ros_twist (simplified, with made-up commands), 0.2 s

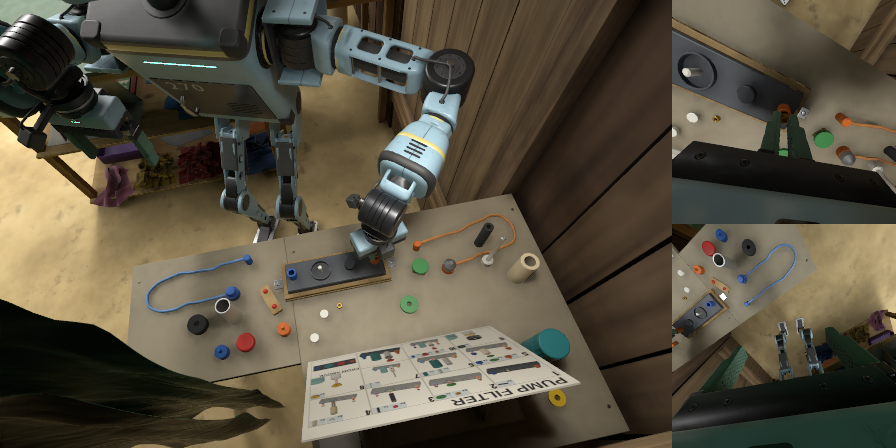R 432 4 375, 0 0 -100, 0 -100 0, 110. L 427 472 81, -6 -3 -100, -55 84 1, 11. Base. Camera 794 486 889, -47 -13 -87, -17 98 -6

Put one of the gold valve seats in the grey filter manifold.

right_twist: {linear: {x: 0.000, y: 0.000, z: 0.000}, angular: {x: 0.00, y: 0.00, z: 0.00}}
right_gripper: {position: 0.110}
left_twist: {linear: {x: 0.004, y: 0.000, z: -0.020}, angular: {x: -0.11, y: 0.14, z: -0.01}}
left_gripper: {position: 0.006}
cmd_vel: {linear: {x: 0.000, y: 0.000}, angular: {z: 0.00}}
